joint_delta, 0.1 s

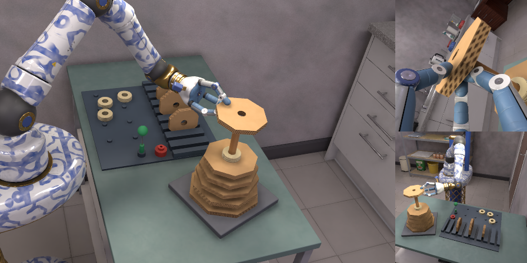R joints -34 47 -15 104 -89 77 -31, 608 -43 320, 50 -87 -2, -4 0 -100, 8, tips 0 -20 147, 4 5 145, -8 5 144. Torso joints 580. Base. Camera 43 -947 1091, 37 68 -63, 91 -39 11

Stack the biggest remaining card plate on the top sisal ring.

R501517501496501499513492t501518491i490486491m506491496 B500500500
